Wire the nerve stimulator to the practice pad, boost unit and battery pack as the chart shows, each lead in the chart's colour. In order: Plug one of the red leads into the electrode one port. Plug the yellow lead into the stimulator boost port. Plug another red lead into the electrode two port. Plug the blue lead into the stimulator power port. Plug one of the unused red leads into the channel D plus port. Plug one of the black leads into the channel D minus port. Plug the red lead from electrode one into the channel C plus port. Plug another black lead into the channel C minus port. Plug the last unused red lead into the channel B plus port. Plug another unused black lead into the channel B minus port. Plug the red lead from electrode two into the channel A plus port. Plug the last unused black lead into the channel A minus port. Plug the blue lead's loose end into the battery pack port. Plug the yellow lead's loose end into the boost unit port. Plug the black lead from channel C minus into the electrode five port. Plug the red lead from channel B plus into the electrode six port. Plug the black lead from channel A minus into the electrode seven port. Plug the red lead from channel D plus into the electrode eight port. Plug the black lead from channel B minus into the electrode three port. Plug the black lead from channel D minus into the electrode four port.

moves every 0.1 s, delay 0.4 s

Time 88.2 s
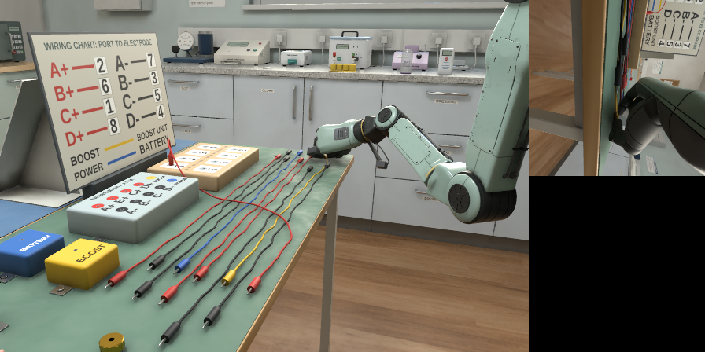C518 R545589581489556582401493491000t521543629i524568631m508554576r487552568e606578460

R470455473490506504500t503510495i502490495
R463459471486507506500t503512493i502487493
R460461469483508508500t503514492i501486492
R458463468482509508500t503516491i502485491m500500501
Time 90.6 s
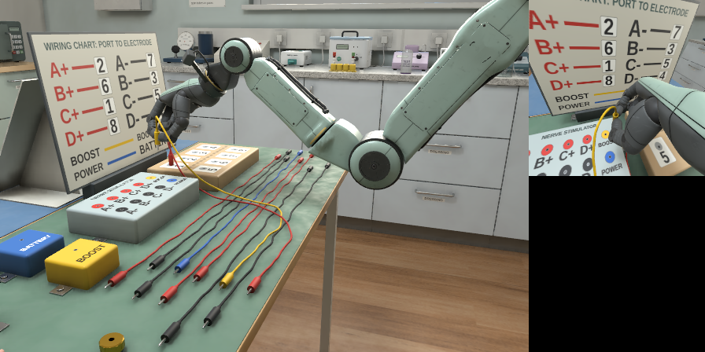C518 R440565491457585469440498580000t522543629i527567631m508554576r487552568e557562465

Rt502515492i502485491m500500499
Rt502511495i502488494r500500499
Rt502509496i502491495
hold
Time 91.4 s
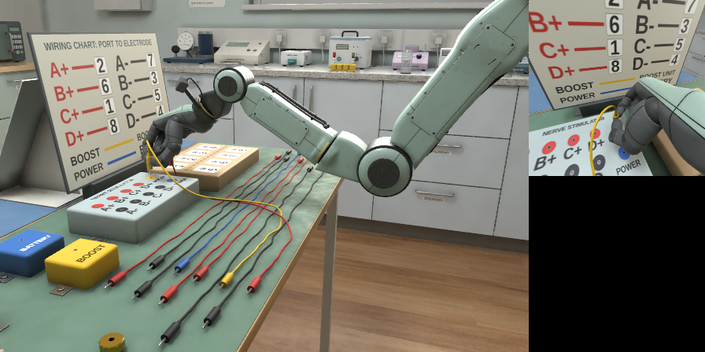C518 R439571491455584469440498580000t521543629i525567631m508554575r487552567e560564463

R501506501
R500506501
R500505500
R500505499
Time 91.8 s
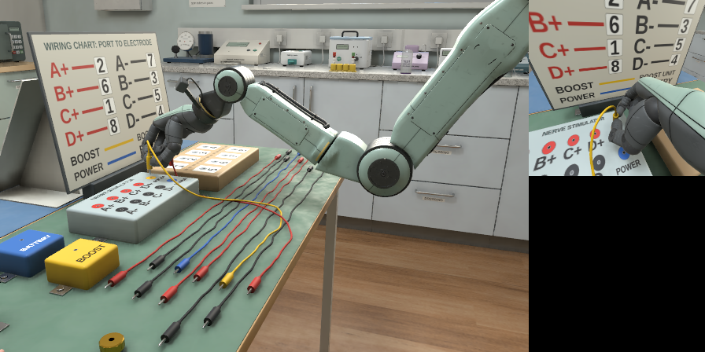C518 R439572491456584469440498580000t521543629i525567631m508554575r487552567e560564463

R500505499
R500504500
Rm500500501r500500501
Rt502510495i502490495
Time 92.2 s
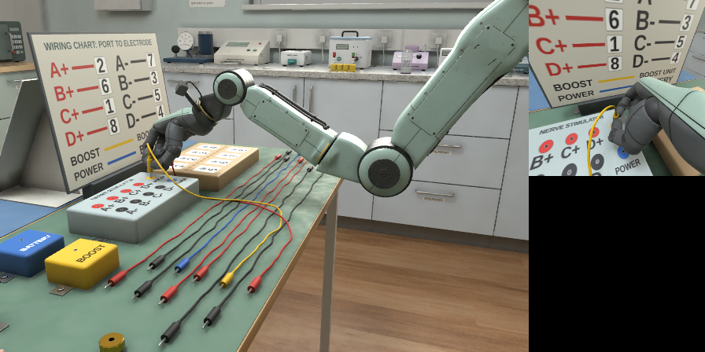C518 R439574492456584469440498580000t521543629i525567631m508554575r487552567e561564463

Rt502512494i502488494
Rt502514493i502487492
Rt503516492i502485491
Rt503517491i502484490
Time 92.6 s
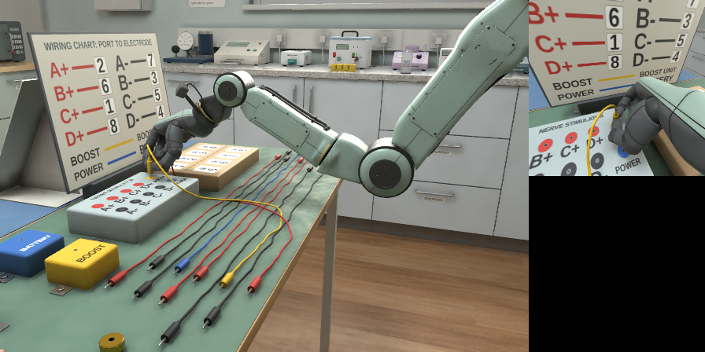C518 R439574492456584469440499580000t522543629i526567631m508554576r487552567e561564463

Rt503519490i503482489
hold
R500502499500500499500
R500504499
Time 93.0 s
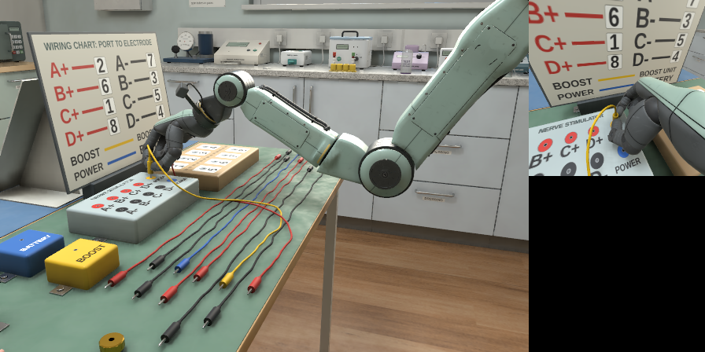C518 R439574492456584469440498580000t522543629i525567631m508554576r487552568e561564463

R500505499501500499500
R500505499
R499505499500500499500
hold
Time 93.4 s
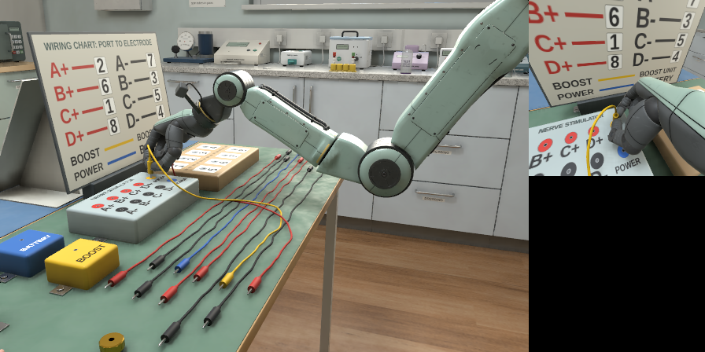C518 R439574492457585469440499580000t522543629i524567631m508554576r487552568e561564463

R500505500500500499500
hold
R500505499501500499500
R500507499502500498500
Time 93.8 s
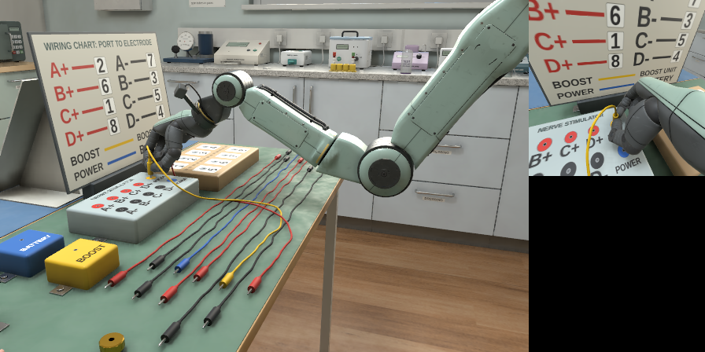C518 R439575491457585469440499580000t521543629i524567631m508554576r487552568e560564463

R500509499502500497500
R499512498502500496500
R499514497502500496500
R499515497502500496500
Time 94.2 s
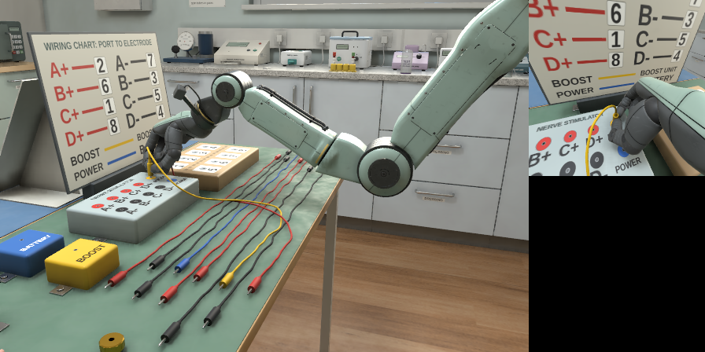C518 R439575492459586470440499580000t522543629i525567631m508554576r487552568e560564463

R499516497
R498513497501500498500
hold
hold
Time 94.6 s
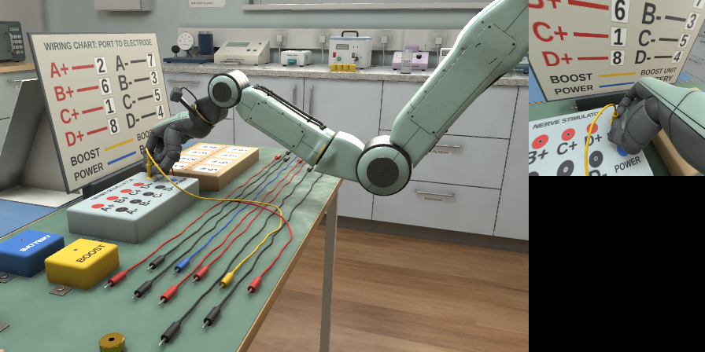C518 R440577492462589473440499580000t523543629i525567631m508554576r487552568e559563463

R499505498i504483490
R500500500t501512494i502490494m500499504r500498503
R501498501t500501498i500501498m500498509r500496508
R502497502t500495500i499508499m500501509r500499508
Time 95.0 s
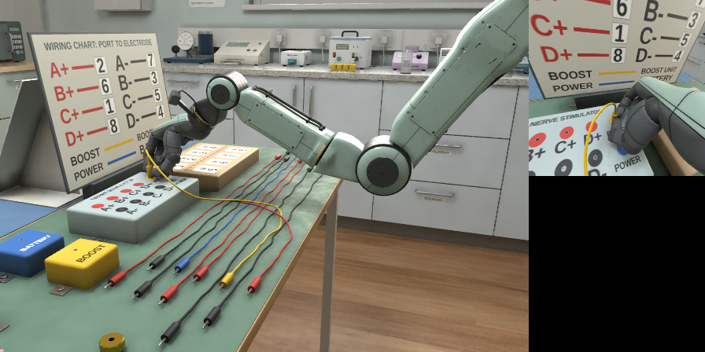C518 R440578492462589474441498580000t523543629i525567631m508554576r487552568e559563462

R506495504t500494500i499509500m500500509r500499507
R509493506m500499505r500500505
R512487509t500498500i500502500m500499503
R514479512
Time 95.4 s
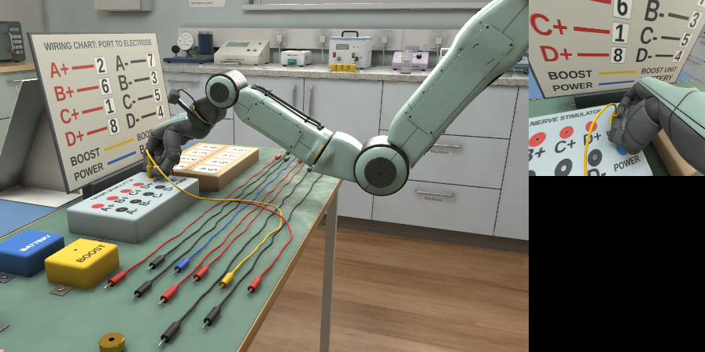C518 R440577492463589474440499580002t522541628i524571630m508554585r487549575e558563463

R522472518503498497500i500499500
R528467525507497494500
R532465530511496492500t500501500
R535466532513495491500
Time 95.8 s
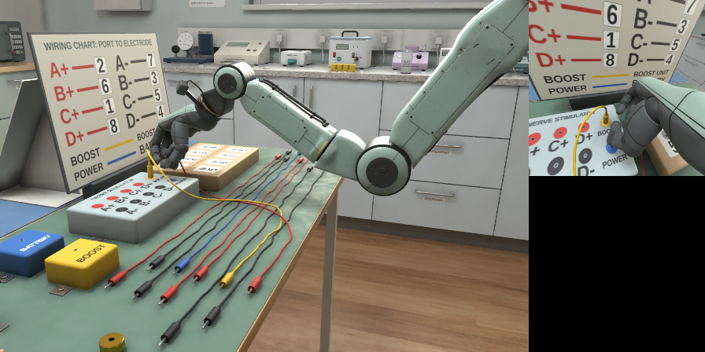C518 R445571496463589474440499580007t522538629i524575630m508553589r487549579e560563465

R537468534515494489500
R538472535517493488500
R540479536517493487500
R541485538518493487500
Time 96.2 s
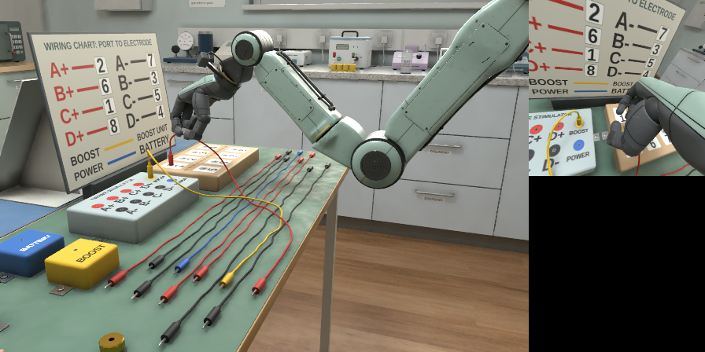C518 R459556509473595486436493576006t522538629i524575631m508553589r487549579e558561470

R542492540518493487500
R543498540517494487500
R544501539517494488500
R544502539518494488500
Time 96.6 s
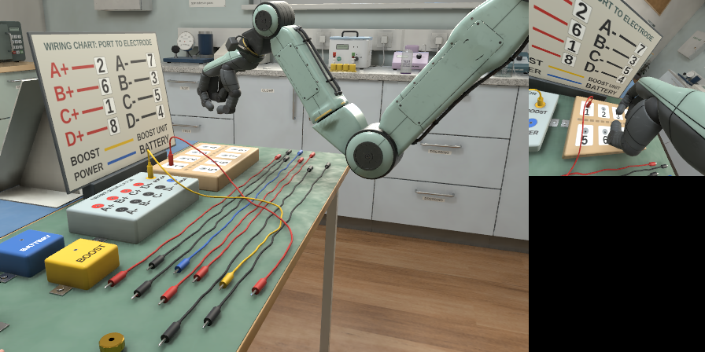C518 R477546527490599510426486566006t522538629i524575631m508553589r487549579e558559477

R544505539518494488500
R543508539518494488500
R542516538517494488500
R541523537517494488500
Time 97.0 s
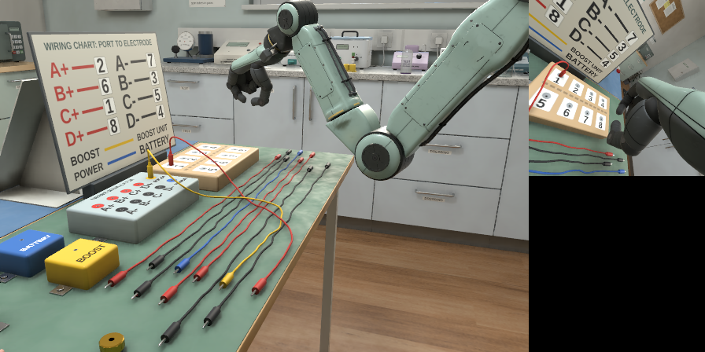C518 R499545548506592539417483553006t522538629i524575631m508553589r487549579e566562480

R538531534516494489500
R536538532516494490500
R534542530515495491500
R533544529513495492500
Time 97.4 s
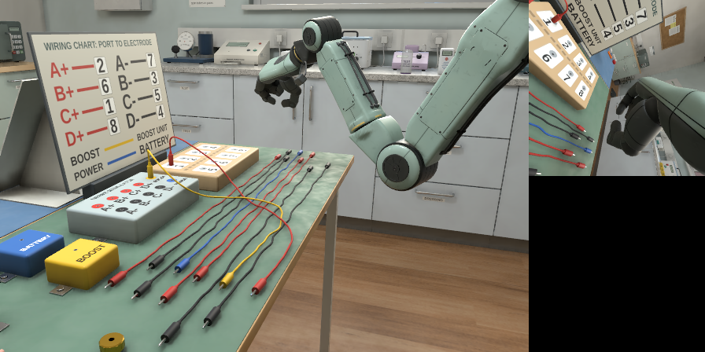C518 R518552566516577562410487541006t522538629i524575631m508553589r487549579e579569478

R528545525510496494500
R522545520508498495500
R512537511
R504528504502499500500
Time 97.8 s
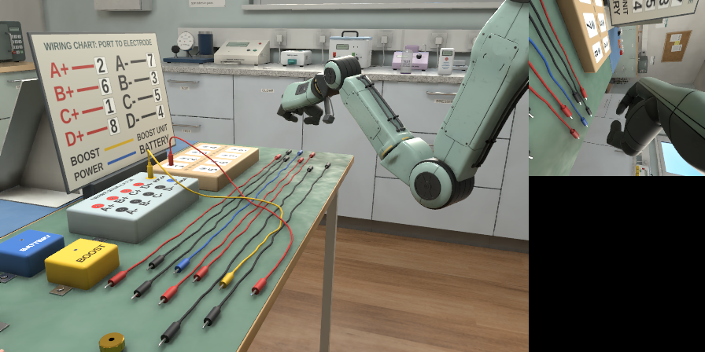C518 R531567579520562576406491532006t522538629i524575631m508553589r487549579e594575469

R500516500
hold
R500502499
hold
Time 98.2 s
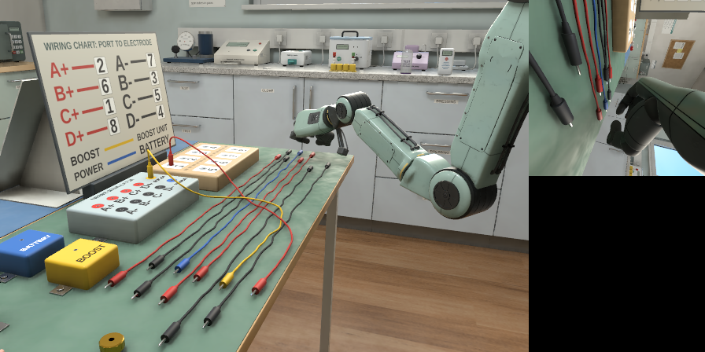C518 R538583585520555581405493529006t522538629i524575631m508553589r487549579e600577464

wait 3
R500507501500502502500
R500512502501504505500
R500514501
R500512500
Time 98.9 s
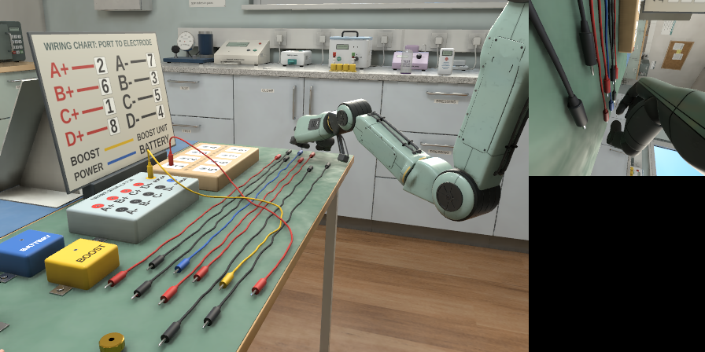C518 R538583585520555581405493529006t522538629i524575631m508553589r487549579e600577463

R500509500
R500508500
hold
R500506500
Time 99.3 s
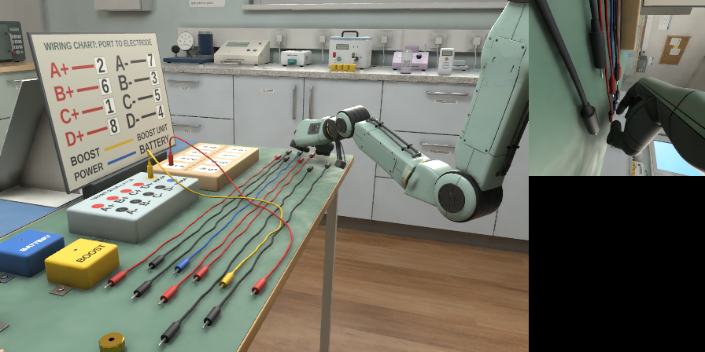C518 R538588585521556580406488532006t522538629i524575631m508553589r487549579e601577462

hold
Rt502499501
Rt503499501
Ri500498500
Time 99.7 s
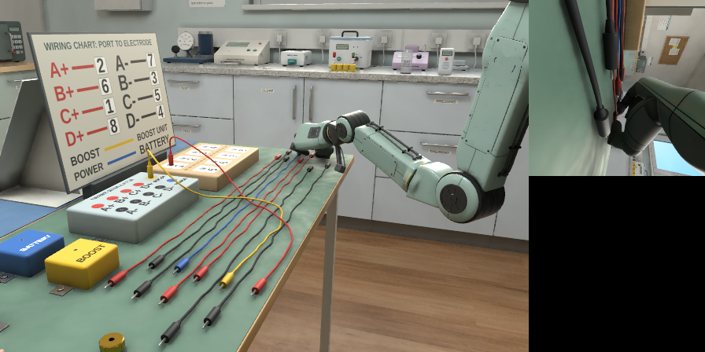C518 R538589585520556581406488532006t521539628i524574631m508553589r487549579e601577461

Rt502503501i501495500
R500505500
Rt502503501i501495500
Rt502503501i501495500
